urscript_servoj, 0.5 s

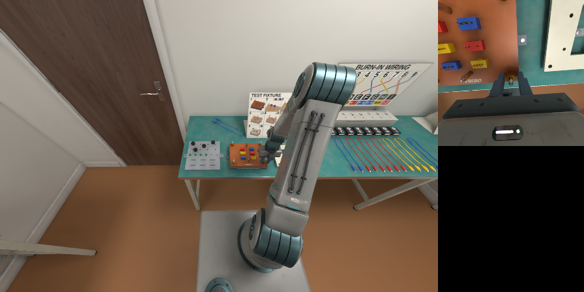R joints 20 37 3 122 -4 21 -13, 460 -123 861, 0 1 -100, -1 -100 -1, 28. Torso joints 566. Base. Camera 0 149 1572, 63 -1 -78, -1 -100 0
servoj([0.3441, 0.6444, 0.0505, 2.1335, -0.0676, 0.3634, -0.2337])
rq_move(191)
set_torso([0.566])
set_base([0.000, 0.000, 0.0000])

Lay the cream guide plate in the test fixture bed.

servoj([0.3935, 0.5395, 0.0690, 2.0882, -0.0580, 0.5151, -0.2770])
set_base([0.000, 0.000, 0.0002])
